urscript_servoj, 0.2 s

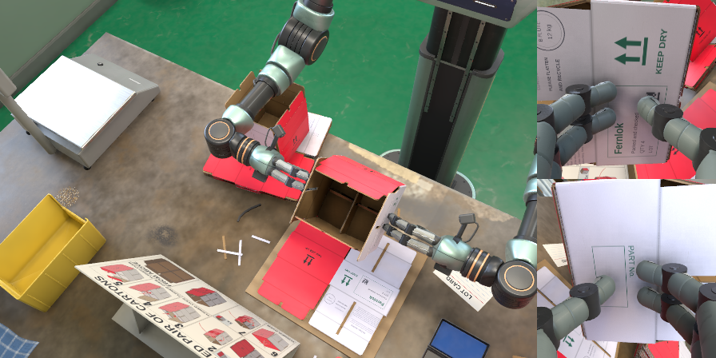R joints 20 11 68 95 -97 -57, 510 -93 245, -5 99 -9, 58 10 81, 16, tips 0 -18 145, 12 16 146, -12 16 147. L joints 20 11 68 95 -97 -57, 510 92 246, -6 -99 -9, -58 10 -81, 16, tips 0 17 145, 12 -16 146, -12 -16 146. Torso joints 893. Base. Camera 943 203 1151, -37 -36 -85, -55 83 -12
servoj([0.3486, 0.1905, 1.1827, 1.6575, -1.6912, -0.9940]) # right
rq_move(222) # right
set_thumb([0.000, -0.018, 0.145]) # right
set_index([0.012, 0.016, 0.146]) # right
set_middle([-0.012, 0.016, 0.147]) # right
servoj([0.3519, 0.1880, 1.1787, 1.6559, -1.6948, -0.9970]) # left
rq_move(223) # left
set_thumb([0.000, 0.017, 0.145]) # left
set_index([0.012, -0.016, 0.146]) # left
set_middle([-0.012, -0.016, 0.146]) # left
set_torso([0.893])
set_base([0.000, 0.000, 0.0000])

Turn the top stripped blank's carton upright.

servoj([0.3428, 0.1811, 1.1971, 1.6367, -1.6568, -1.3773]) # right
rq_move(211) # right
set_thumb([0.000, -0.018, 0.146]) # right
set_index([0.012, 0.022, 0.149]) # right
set_middle([-0.012, 0.021, 0.149]) # right
servoj([0.3458, 0.1788, 1.1951, 1.6330, -1.6603, -1.3787]) # left
rq_move(212) # left
set_index([0.012, -0.021, 0.148]) # left
set_middle([-0.012, -0.021, 0.148]) # left
